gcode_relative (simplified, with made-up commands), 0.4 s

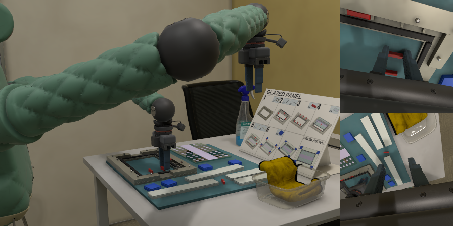R 844 -190 334, 0 0 -100, -3 -100 0, 46. L 639 94 30, 0 0 -100, 13 -99 0, 29. Camera 234 -1225 476, 31 94 -18, 95 -32 -3

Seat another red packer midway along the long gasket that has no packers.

T1 G91 G1 X-0.3 Y0.0 Z0.2
T2 G91 G1 X-50.9 Y19.7 Z44.3 A0.0 B0.1 C-0.2 S23.2
